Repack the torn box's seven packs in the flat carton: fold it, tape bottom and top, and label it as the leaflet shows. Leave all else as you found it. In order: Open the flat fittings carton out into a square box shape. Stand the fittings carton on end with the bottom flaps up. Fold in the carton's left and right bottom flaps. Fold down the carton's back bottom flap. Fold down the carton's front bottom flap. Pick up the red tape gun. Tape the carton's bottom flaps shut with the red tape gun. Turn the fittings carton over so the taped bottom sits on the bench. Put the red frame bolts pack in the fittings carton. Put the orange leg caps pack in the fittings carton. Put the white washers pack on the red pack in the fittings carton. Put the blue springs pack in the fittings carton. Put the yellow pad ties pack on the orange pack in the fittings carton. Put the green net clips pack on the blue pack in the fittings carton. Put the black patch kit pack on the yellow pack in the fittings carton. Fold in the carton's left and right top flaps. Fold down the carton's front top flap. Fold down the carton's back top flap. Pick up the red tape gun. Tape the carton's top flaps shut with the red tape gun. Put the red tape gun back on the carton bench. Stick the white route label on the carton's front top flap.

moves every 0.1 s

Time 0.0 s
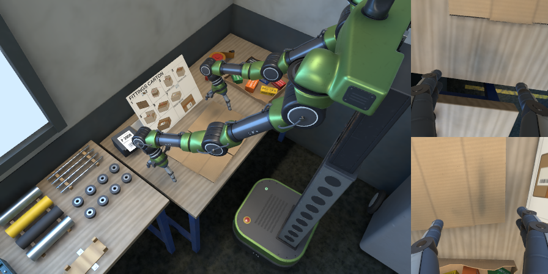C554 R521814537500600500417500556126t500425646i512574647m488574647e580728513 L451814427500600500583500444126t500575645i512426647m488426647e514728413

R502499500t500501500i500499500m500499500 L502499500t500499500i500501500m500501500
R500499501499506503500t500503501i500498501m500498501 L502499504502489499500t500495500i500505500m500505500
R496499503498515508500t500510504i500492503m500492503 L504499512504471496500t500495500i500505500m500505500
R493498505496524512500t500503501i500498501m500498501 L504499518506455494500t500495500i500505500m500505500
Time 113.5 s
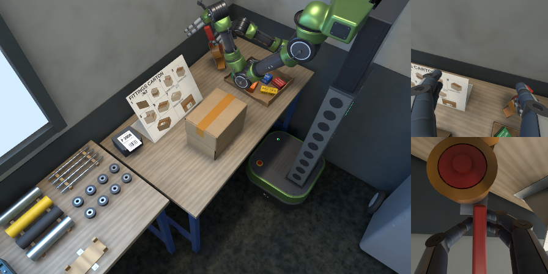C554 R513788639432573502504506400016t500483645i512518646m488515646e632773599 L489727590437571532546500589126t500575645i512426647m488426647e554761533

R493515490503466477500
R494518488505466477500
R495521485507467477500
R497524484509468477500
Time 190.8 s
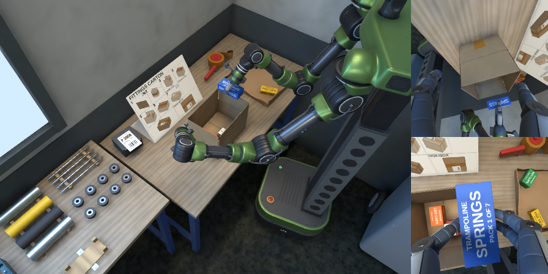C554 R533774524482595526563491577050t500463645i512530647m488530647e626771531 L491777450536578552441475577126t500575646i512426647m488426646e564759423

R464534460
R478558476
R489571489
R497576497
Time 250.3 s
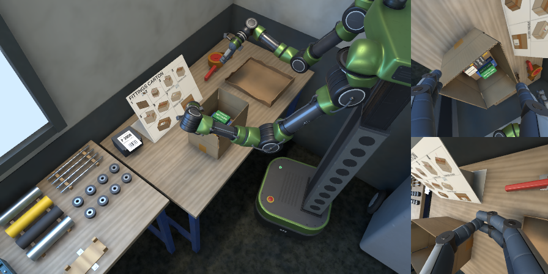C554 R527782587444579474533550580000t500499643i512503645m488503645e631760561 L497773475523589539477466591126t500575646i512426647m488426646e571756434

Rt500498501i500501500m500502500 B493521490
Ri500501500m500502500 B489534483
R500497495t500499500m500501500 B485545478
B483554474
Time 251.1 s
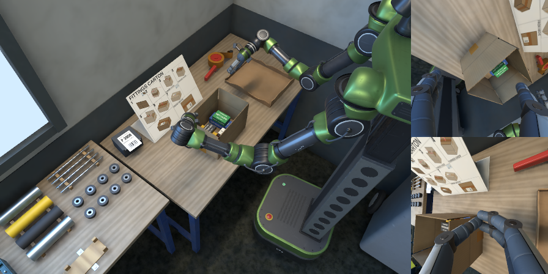C554 R537782564441579482543550575000t500496644i512505646m488505646e637760525 L493773456528589536489466593126t500575646i512426647m488426646e561756407

B481562470
B482556472
B485548476
B488538481
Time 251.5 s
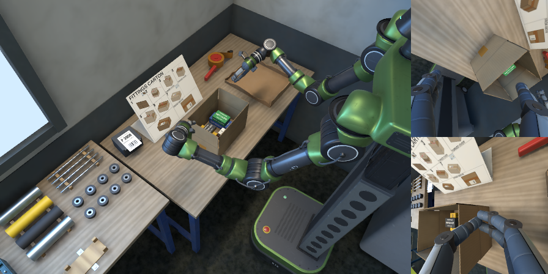C554 R542782548440579487549550571000t500496644i512505646m488505646e638760503 L489773445531589534497465594126t500575646i512426647m488426646e553756391

B491527486
Rt500501500i500499500 B495514492
hold
hold
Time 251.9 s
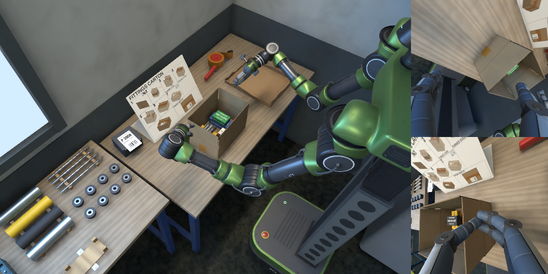C554 R543782544439579489551550570000t500497644i512505646m488505646e638760496 L488773442532589533499465594126t500575646i512426647m488426646e550756386

hold
Rt500501500
hold
hold
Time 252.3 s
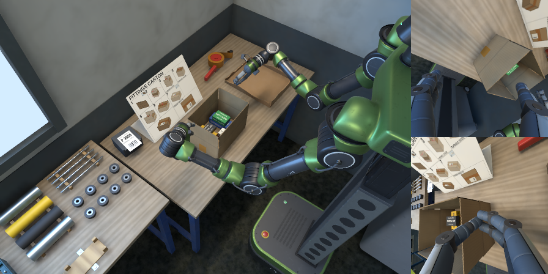C554 R544782545439579488551550570000t500497644i512505646m488505646e639760496 L488773443532589533499466594126t500575646i512426647m488426646e550756386

hold
hold
hold
L516500517502508508500
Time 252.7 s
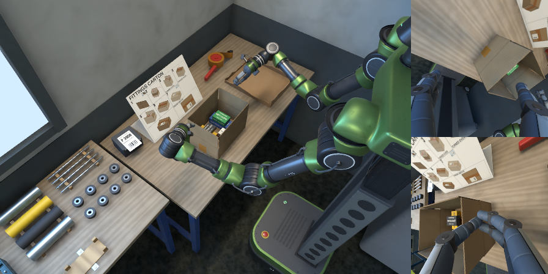C554 R543782545439579488551550570000t500497644i512505646m488505646e638760495 L488773442532589533499466594126t500575646i512426647m488426646e550756386

L531500534505516516500
L545501549507523522500
R502499500 L549500554508525524500
L549500554508525524500
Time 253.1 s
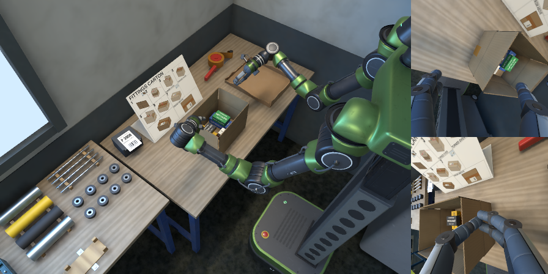C554 R544782545439579488551550570000t500497644i512505646m488505646e639760495 L498774455521592533524463590126t500575646i512426647m488426646e557759390

L546501551508523523500
L538501541507519519500
L528500530506514514500
L516500516504509508500
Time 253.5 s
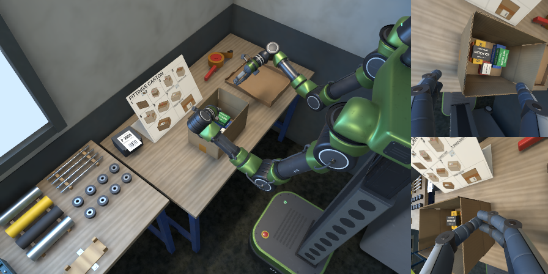C554 R544782545439579488551550570000t500497644i512505646m488505646e639760496 L510774468508593536550465580126t500575646i512426647m488426646e565762393

hold
L503499502
L501499500500500500500
L501499499
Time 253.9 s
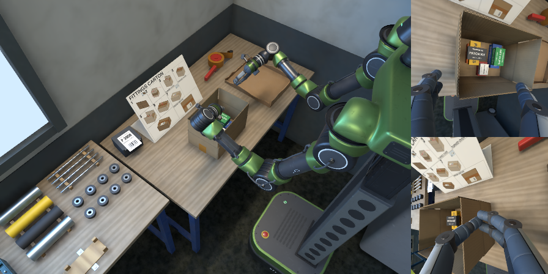C554 R544782545439579488551550570000t500497644i512505646m488505646e639760496 L512774471506593537556466576126t500575646i512426647m488426646e566762394

hold
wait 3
L500500498
hold
hold
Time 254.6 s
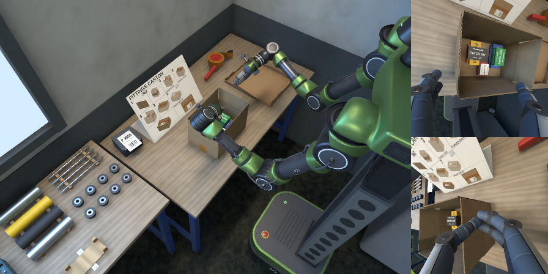C554 R544782545439579488551550570000t500497644i512505646m488505646e639760496 L512774471506593537555466576126t500575646i512426647m488426646e566762394

L500499499
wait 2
R494511491 L503514504
R487523482 L506527509
R482530476 L510534515
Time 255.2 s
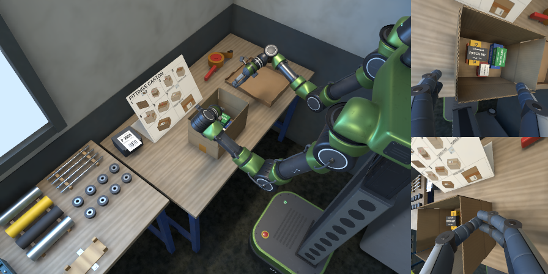C554 R542785543439579488551550570000t500497644i512505646m488505646e638761495 L513777472506593537555466576126t500575646i512426647m488426646e567762394

R481528475500501500500 L513530518
R482520474 L515520519
R482513473 L516512519
R482508474 L516508519500501501500
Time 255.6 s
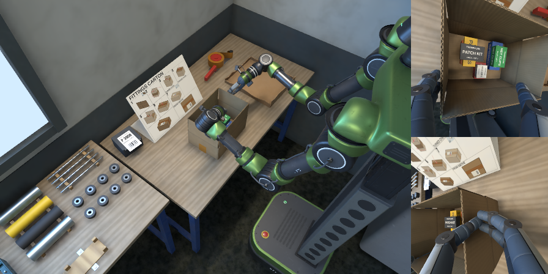C554 R535793534439579489552550570000t500497644i512505646m488505646e638762490 L517785479506593537555466576126t500575646i512426646m488425646e570763394

R483507476 L516508519
R485511478 L515511519499501501500m500502501
R486514480 L515514518498500501500m500504502
R488517482t500509495i500491495m500491496 L514518518497500502500
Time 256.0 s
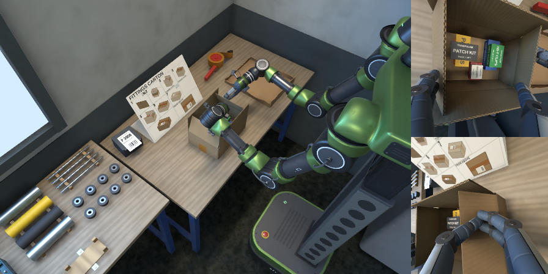C554 R531795528439579489552550570000t500497644i512505646m488505645e637763488 L521788485504594535557469576126t500575646i512423646m488421645e572763396

R490518485i500491496 L513521516496500503500i500504502m500507503
R492518488t500507497i500493497m500494498 L512524515495500504500m500508504
R495518490t500507496m500494498 L511526513494500505500i500504502m500508504
R496518492t500508496i500493497 L509529511492500506500i500503501m500508503
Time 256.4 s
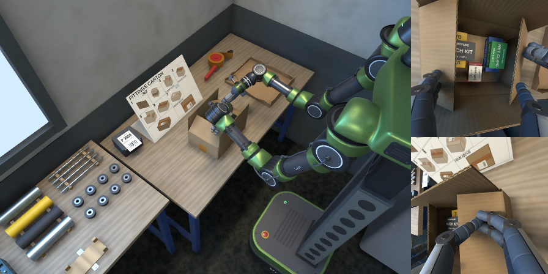C554 R528800525439578489552550570000t500498643i512504646m488502644e636763486 L525795489499596528558477578126t500575646i512427647m488425647e573763398

R498519494t500509495i500492496m500494498 L508532509489500508500i500501500m500507502
R499518496t500510495m500494498 L507536507486500510500i500499499m500506502
R500515498t500508496i500493497m500496498 L505536505485500511500i500498499
R502497503503499501500t500501500i500499500m500501501 L503527503489500509500
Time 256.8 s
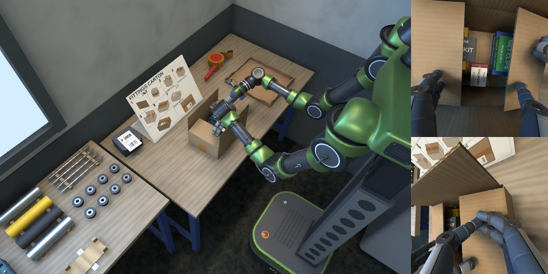C554 R527805523439578489552550569000t500498643i512503645m488501644e636763486 L526804491491598516559493580126t500575646i512427647m488429648e575763402

R502476507507498502500t500498501i500501501m500504502 L502516501m500501501
R496455509518494505500i500501500 Lm500501500
R487444508528490508500t500499500 Lm500501500
R477442506537486510500 L500504498500500500500m500500499
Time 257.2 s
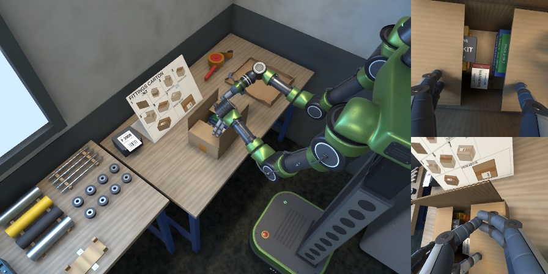C554 R526793526435576500544538581000t500497644i512505646m488505646e636763485 L527808492486598510560500580126t500575646i512426647m488428647e576762403

R469445507541485511500
R461459511538486511500 L500503498m500499500
R457475514533488510500
R466488513522491507500 Lm500499500
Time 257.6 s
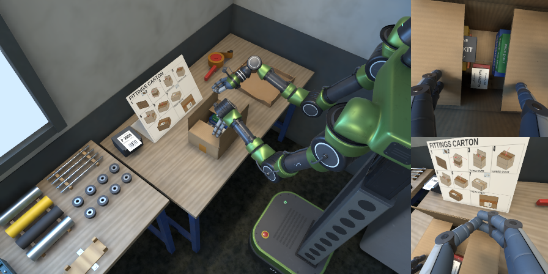C554 R513780530425564518528506596000t500497644i512505646m488505646e630760487 L527808492486598510560500580126t500575646i512426647m488428647e576762403

Ri500499500 Lm500498500
hold
Lt500501499
Lm500499499
hold
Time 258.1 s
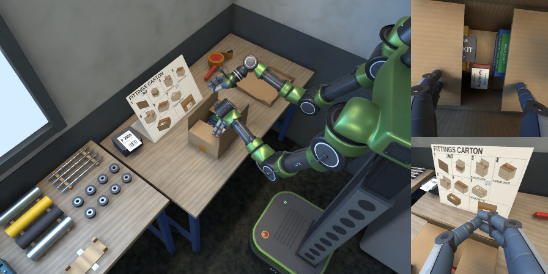C554 R510779532423561519525500597000t500496644i512505646m488505646e627759488 L527808492486598510560500580126t500575645i512426647m488427647e576762403

R501501499 Lm500499499
R502510498
R504519496500501500500 Lm500498500
R511521491
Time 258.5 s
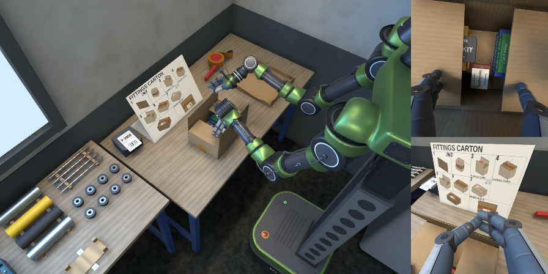C554 R510782531424561519525500597000t500496644i512505646m488505646e627759488 L527808492486598510560500580126t500575645i512426647m488426646e576762403

R519516485
R525512481
R528513478500500499500 Lt500500501
R528517478499500496500
